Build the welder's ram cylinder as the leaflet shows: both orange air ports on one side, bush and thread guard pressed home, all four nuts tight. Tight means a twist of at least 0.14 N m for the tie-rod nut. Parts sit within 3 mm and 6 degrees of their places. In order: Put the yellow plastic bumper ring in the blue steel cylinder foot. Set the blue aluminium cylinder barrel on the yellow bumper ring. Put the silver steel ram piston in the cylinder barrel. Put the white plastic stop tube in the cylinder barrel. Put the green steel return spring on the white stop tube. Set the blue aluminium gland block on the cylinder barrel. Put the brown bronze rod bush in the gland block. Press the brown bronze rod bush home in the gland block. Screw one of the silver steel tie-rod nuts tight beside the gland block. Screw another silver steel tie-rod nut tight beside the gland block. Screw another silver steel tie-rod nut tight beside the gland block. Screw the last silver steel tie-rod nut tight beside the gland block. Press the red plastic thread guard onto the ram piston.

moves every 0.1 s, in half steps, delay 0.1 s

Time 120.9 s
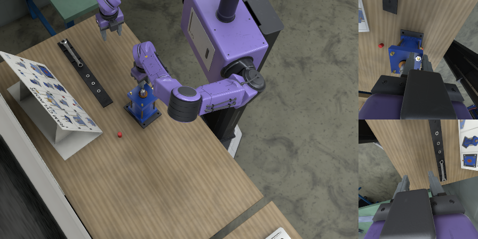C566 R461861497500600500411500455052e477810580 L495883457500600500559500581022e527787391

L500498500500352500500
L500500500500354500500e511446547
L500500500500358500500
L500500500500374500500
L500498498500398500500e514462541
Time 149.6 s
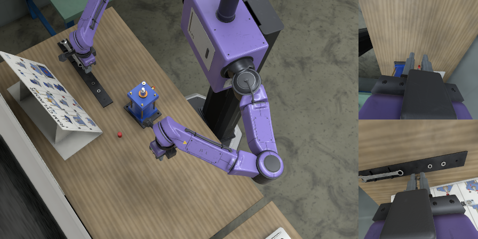C566 R435901483499600499559500420012e467832560 L515862374500600500417500445022e594821351

R555404457502454500500
R575416440500426498500
R592428425500408498500e485480451
R607440414500400500500e485494439
R613452408500398500500
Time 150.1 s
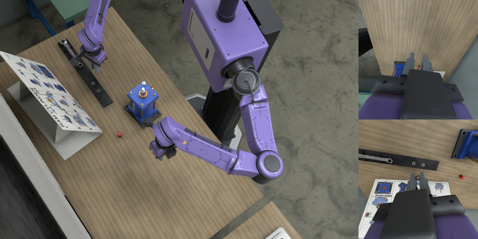C566 R450884470500600499590500456012e464827553 L515861374500600500417500445022e594821351

R617458406500398500500
R617460406500400500500e492498401
R619460407500400500500e496496398
R619462407500402500500e504500386
R617462406500402500500e511498384
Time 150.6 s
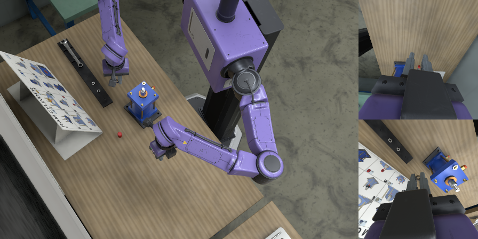C566 R473875450500600500596500526012e462826534 L515862374500600500417500445022e594821351

R613466408500404500500e519500385
R601480422500414500500e524512397
R580498436500428500500e525518417
R555520457498452500500e521532447 L500500500
R534536474498474500500
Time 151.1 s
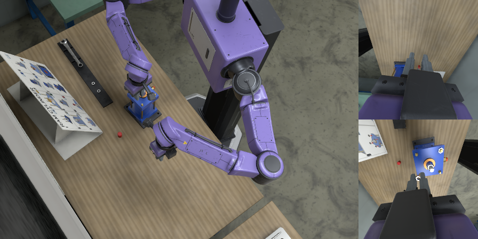C566 R492872435500600500567500575012e466828514 L515862373500600500416500445022e594821351

R515532489
R506520496
hold
hold
hold
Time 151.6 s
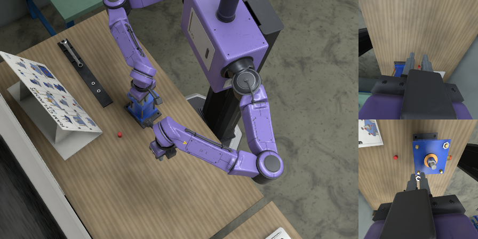C566 R494876433500600500563501577012e467831512 L515862373500600500417500445022e594821351

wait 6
R500504500
R500508502
R500512502
R500512502
R500512500
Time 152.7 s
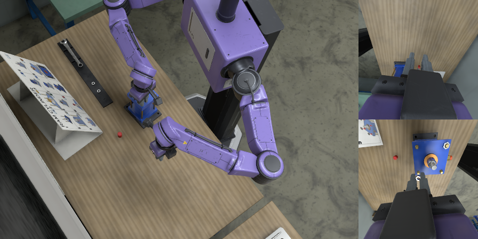C566 R494878433500600500563501577012e467832512 L515862373500600500417500445022e594821351

R500512500
R500514500
R500514500
R500514500
R500512500
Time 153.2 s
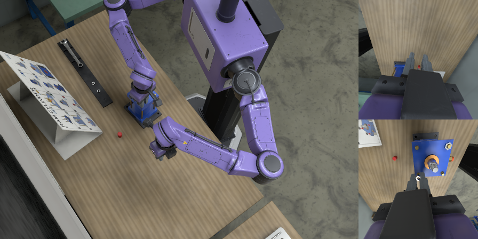C566 R494880433499600500563501577012e468834512 L515862373500600500417500445022e594821351

R500512500
R500512500
R500510502
hold
hold
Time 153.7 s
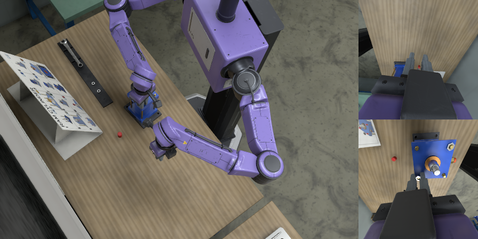C566 R494882433500600500563501577012e468835513 L515862373500600500417500445022e594821351

R500502500
R500500500500504498500
R500500500500526498500e500498498
R500500500500554500500
R500500500500588500500e494474500
R500500500500616500500
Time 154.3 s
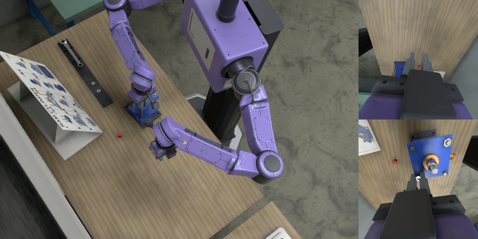C566 R494882433500600500580500560012e467833513 L515862373500600500417500445022e594821351

R500500500500632500500e494458496
R500500500500640500500
R500500500500642500500e496458498
R500500500500642500500
R500500500500642500500e498458498
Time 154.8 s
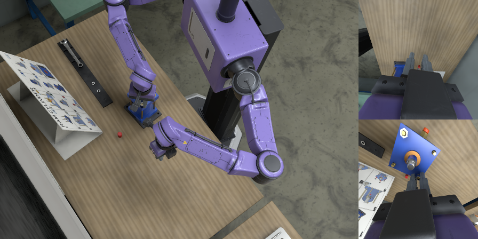C566 R494883433500600500595500468012e466824512 L515862373500600500417500445022e594821351

R500500500500642500500
R500500500500642500500e502452494
R500500500500642500500
R500500500500642500500e504450496
R500500500500642500500e506452494
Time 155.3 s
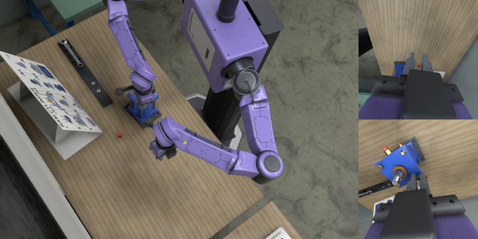C566 R494883433500600500524500403012e467814511 L515862373500600500417500445022e594822351

R500500500500644500500
R500500500500644500500e511452491
R500500500500644500500
R500500500500642500500e515452491
R500500500500642500500
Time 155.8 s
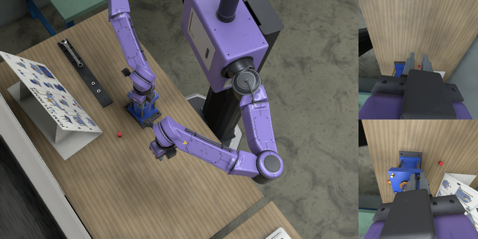C566 R494883433500600500430500428012e469803509 L515862373500600500417500445022e594821351

R500500500500642500500e519450489
R500502500500642500500
R500502500500642500500e525448487
R500502500500642500500
R500502500500644500500e533448484
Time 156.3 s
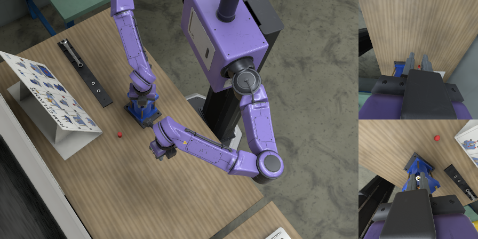C566 R494883433500600500402500520012e474792506 L515862374500600500417500445022e594821351

R500502500500644500500
R500502500500644500500e539450482
R500502500500642500500
R500502500500642500500e547452479
R500502500500642500500
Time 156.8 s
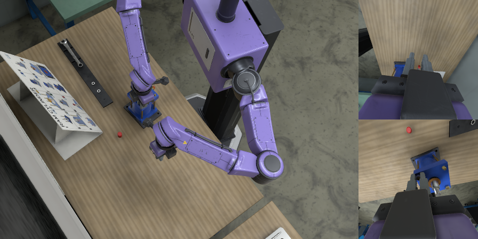C566 R494883433500600500465500594012e482782502 L515862374500600500417500445022e594821351

R500502500500642500500e555454475
R500502500500642500500
R500502500500636500500e557464475
R500502500500598502500
R500502500500554502500
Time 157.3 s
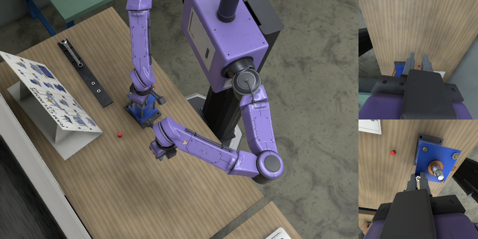C566 R494883433500600500556500583012e493773497 L515862373500600500417500445022e594821351

hold
hold
R500500500500500500500
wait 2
R500502500500498500510
R500502500500488500500
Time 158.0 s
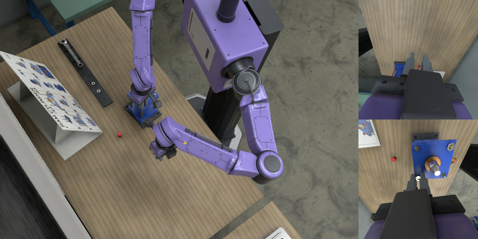C566 R494883433500600500563500577012e495773496 L515862373500600500417500445022e594821351

R500502500500450500500
R500502500500406500500e453526519
R500502500500372500500
R500500500500358500500e434546528
R500500502500354500500
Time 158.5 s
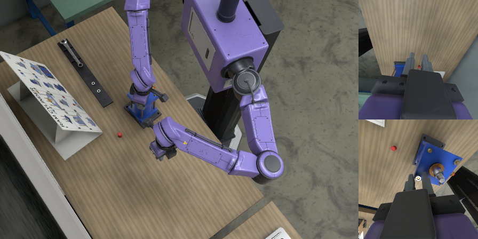C566 R494883433500600500508500600022e487778500 L515862373500600500417500445022e594821351

R500498502500354500500e442554527
R500500500500354500500
R500500500500354500500e451558523
R498500500500354500500
R498500500500354500500e461558520
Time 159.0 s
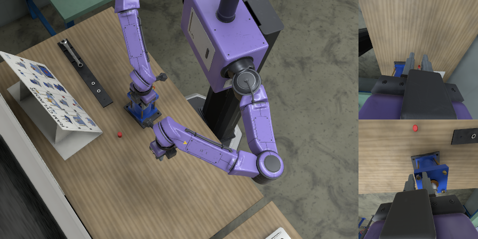C566 R494883433500600500418500557022e476789505 L515862373500600500417500445022e594821351

R498500500500354500500
R500500500500354500500e469558516
R500500500500352502500
R500500500500352502500e475560513
R500500500500354500500
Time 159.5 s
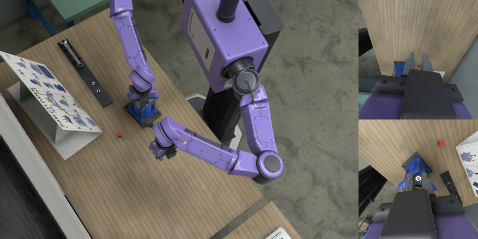C566 R494883433500600500409500458022e470800508 L515862373500600500417500445022e594821351

R500500500500354500500e481560511
R500500500500354500500
R500502500500354500500e487556509
R500500500500354500500
R500500500500354500500e492556508
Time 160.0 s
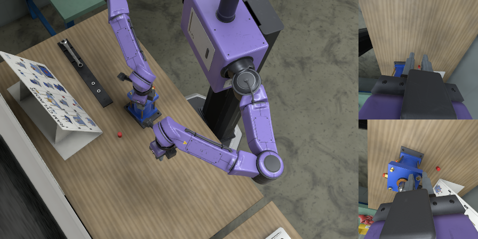C566 R494883433500600500489500401022e467811511 L515862373500600500417500445022e594821351

R500500500498352500500
R500502502498352500500e496554508
R500502502500352500500e498550506
R500500502500356502500
R500500500500374500500e502546502
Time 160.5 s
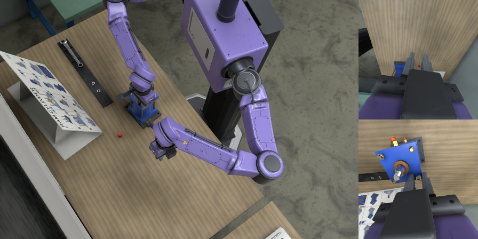C566 R494883433500600500580500441022e466821512 L515862373500600500417500445022e594821351

R500500500500398500500
R500500500500436500500
R500498500500472500478
R500498500500514500500
R500498500500550500500e498486502
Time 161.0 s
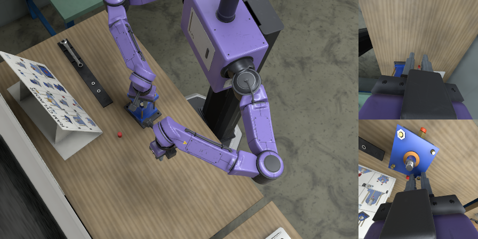C566 R494883433500600500598500480012e466825512 L515862373500600500416500445022e594821351

R500498500500590500500
R500498500500618500500e498464500
R500498500500636500500
R500498500500642500500e502448494
R500498500500644500500e504448492
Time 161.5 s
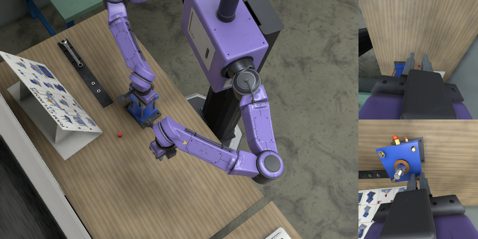C566 R494883433500600500555500417012e466818512 L515862374500600500417500445022e594821351

R500498500500644500500e504450496
R500498500500644500500
R500498500500644500500e508450492
R500498500502646500500
R500498500502646500500e515450487
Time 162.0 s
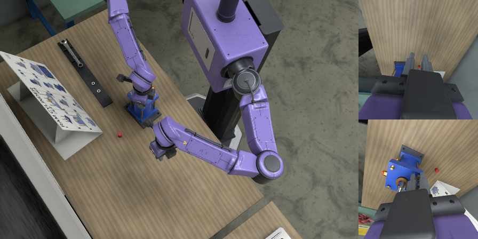C566 R494883433500600500458500409012e468808510 L515862373500600500417500445022e594821351

R500498500500646500500
R500498500500644500500e519448489
R500498500500644500500
R500498500500644500500e523448487
R500498500500646500500
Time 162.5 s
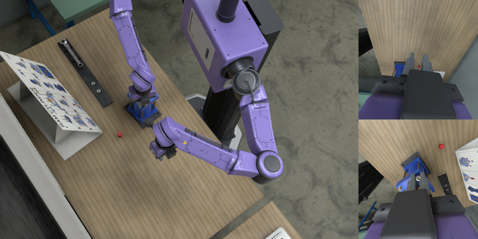C566 R494883433500600500401500489012e472796508 L515862373500600500417500445022e594821351

R500498500500646500500e531446484
R500498500500644500500
R500498500500644500500e537448482
R500498500500644500500
R500498500500646500500e545448479
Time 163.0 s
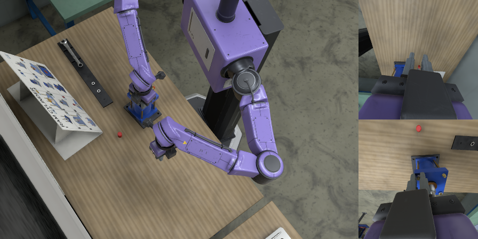C566 R494883433500600500439500579012e479785504 L515862373500600500417500445022e594821351

R500498500500646500500
R500498500500644500500e553452477
R500498500500644500500
R500498500500638500500e557460477
R500498500500600500500
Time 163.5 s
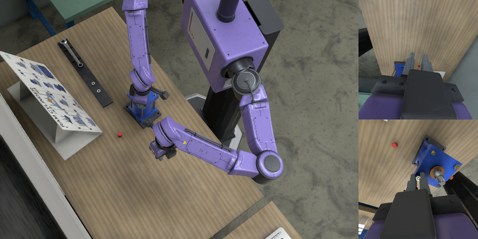C566 R494883433501600500535500594012e490775499 L515862373500600500417500445022e594821351

R500498500500556502500
hold
hold
R500498500500500500500
hold
R500498500500498500510
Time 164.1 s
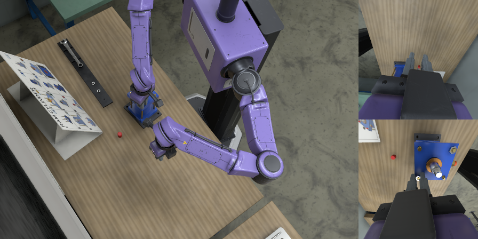C566 R494883433500600500557500582012e493774497 L515862373500600500417500445022e594821351

R500498500500496500500
R500498500500470500500
R500500502500428500500e465522514
R500502502500388500500
R500500502500364500500e440544527
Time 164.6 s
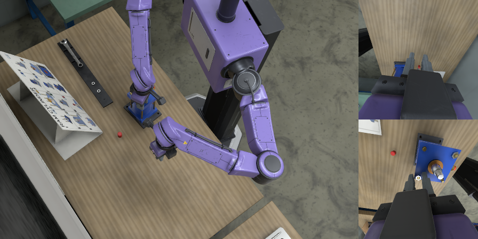C566 R494883433500600500528500596022e489776499 L515862373500600500417500445022e594821351

R500500500500356500500
R500500500500354500500e443554525
R500500500500354500500
R500500500500354500500e451558523
R500500500500354500500
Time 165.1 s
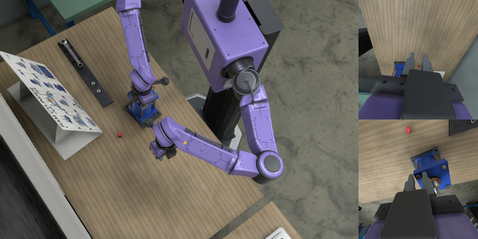C566 R494883433500600500433500574022e478786504 L515862373500600500417500445022e594821351

R498500500500354500500e461560520
R498500500500354500500
R500502500500354500500e469558516
R500500500500354502500
R500500500500354502500e475558515
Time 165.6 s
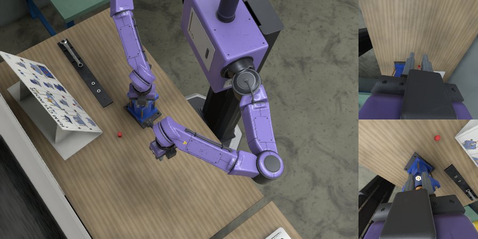C566 R494883433500600500402500480022e471798508 L515862373500600500417500445022e594821351

R500500500500354500500
R500500502500352500500e481558513
R500500500500352500500
R500500500500354500500e487556509
R500500500500354500500
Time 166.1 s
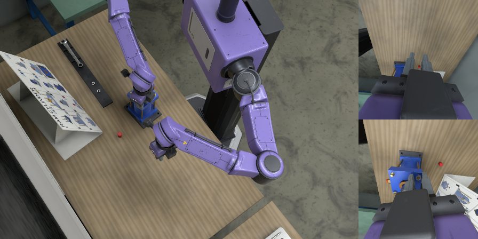C566 R494883433500600500468500405022e467809510 L515862373500600500417500445022e594821351

R500500500500354500500e492554508
R500500500498354500500
R500502500500354500500e496554508
R500502500500352500500
R500500500500352500500e500556506
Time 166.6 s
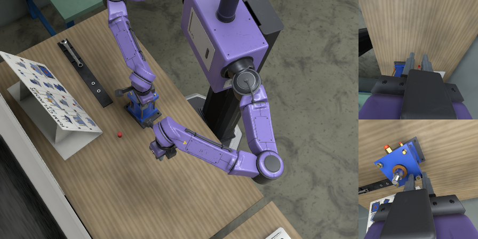C566 R494883433500600500565500424022e466819512 L515862373500600500417500445022e594822351

R500500500500364500500
R500500502498384500500
R500500502498416500500e502528502
R500498502500452500500
R500498500500494500478
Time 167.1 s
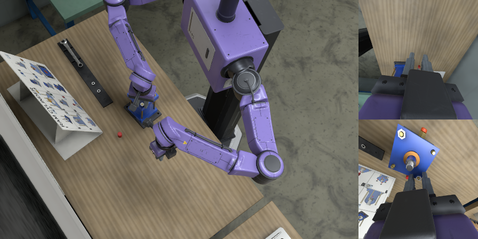C566 R494883433500600500599500489022e466827512 L515862373500600500416500445022e594821351

R500500500500532500500
R500500500500572500500e498480500
R500500500500606500500
R500500500500630500500e498458498
R500500500500642500500e500452496
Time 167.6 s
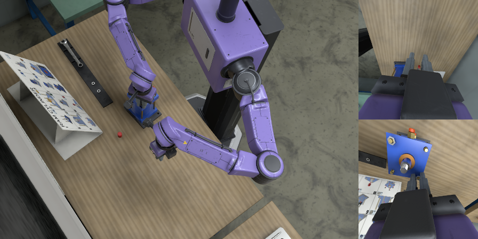C566 R494883433500600500583500444012e466822512 L515862373500600500417500445022e594821351

R500500500500646500500
R500500500500646500500e504448492
R500500500500648500500e507450490
R500500500500648500500
R500500500500648500500e508452492
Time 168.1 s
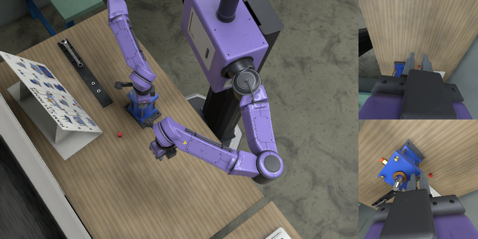C566 R494883433500600500494500400012e467812511 L515862373500600500417500445022e594821351

R500500500500648500500
R500500500500648500500e515450487
R500500500500648498500
R500500500500646498500e519448487
R500500502500646498500
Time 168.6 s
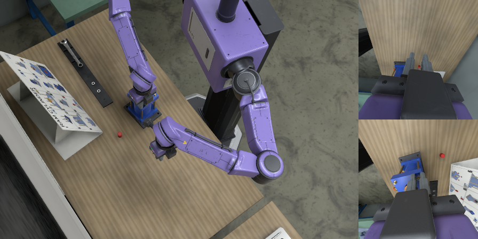C566 R494883433500600499411500455012e470801509 L515862373500600500417500445022e594821351

R500500502500648500500e525448485
R500500502502648500500
R500500502502648500500e531450482
R500500502500646500500
R500500502500648500500
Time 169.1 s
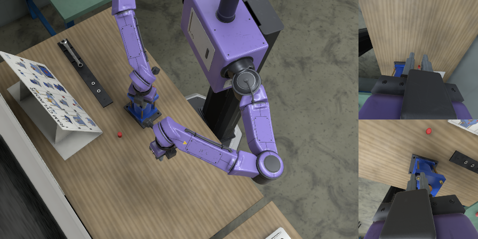C566 R494883433500600500416500555012e475790505 L515862373500600500417500445022e594821351

R500500500500648500500e545446479
R500500500500648500500
R500500500500646500500e551452477
R500500500500646500500
R500500500500646500500e558456473
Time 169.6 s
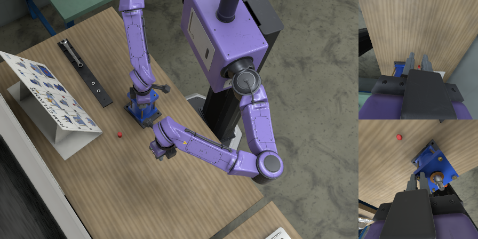C566 R494883433500600500505500600012e486779500 L515862373500600500417500445022e594821351

R500500500500622500500
R500500500500578500500
hold
R500500500500512500500
hold
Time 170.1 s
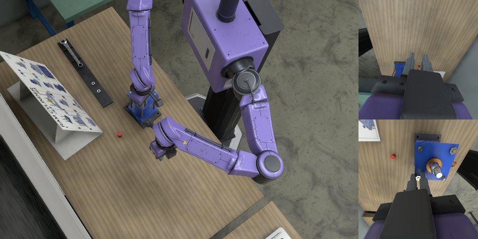C566 R494883433500600500556500583012e492774497 L515862373500600500416500445022e594821351

hold
R500500500500498500510
R500500500500488500500
R500500500500450500500e477514511
R500500500500406500500
R500500500500374500500e445540525
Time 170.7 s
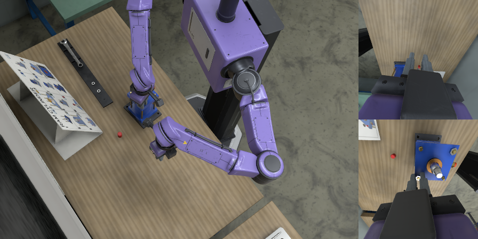C566 R494883433500600500545500589012e490776499 L515862373500600500417500445022e594821351

R500500500500358500500
R500500500500354500500e440552527
R500500500500354500500
R500500500500354500500e451556523
R500500500500354500500
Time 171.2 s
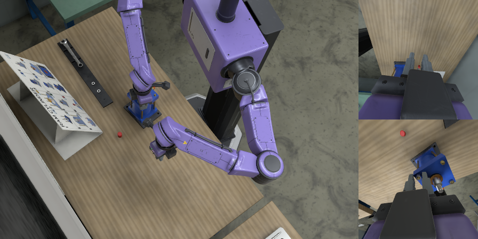C566 R494883433500600500449500586022e478785504 L515862373500600500417500445022e594821351

R500500500500354500500e459560522
R500500500500354500500
R500500500500354500500e467560516
R500500500498354500500
R500500500498354500500e473558517
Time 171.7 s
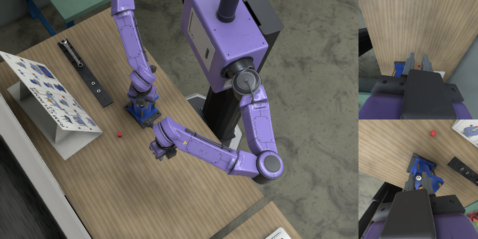C566 R494883433500600500400500501022e471797508 L515862373500600500417500445022e594821351

R500500500500354500500
R500500500500352502500e481558511
R500500500500352502500
R500502502500352500500e485558513
R500500500500354500500
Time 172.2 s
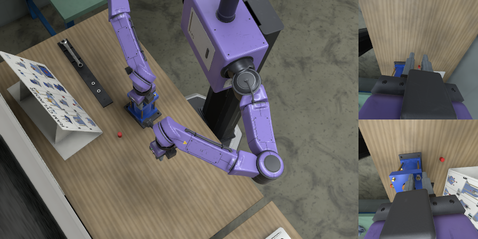C566 R494883433500600500449500414022e467808510 L515862373500600500417500445022e594821351

R500500500500354500500e492552508
R498500500500354500500e494554506
R500500500500354500500
R500500500500354500500e498550504
R500500500498354500500
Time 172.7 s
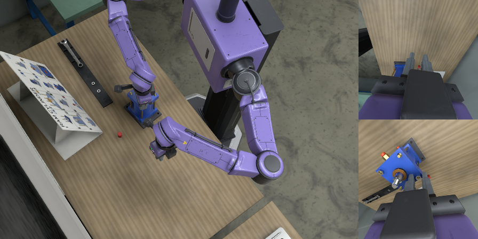C566 R494883433500600500548500412022e466819511 L515862373500600500417500445022e594821351

R500500500498356500500e500552508
R500500502500374500500
R500502502500398502500
R500502500500434502500e502524502
R500500500500470500478
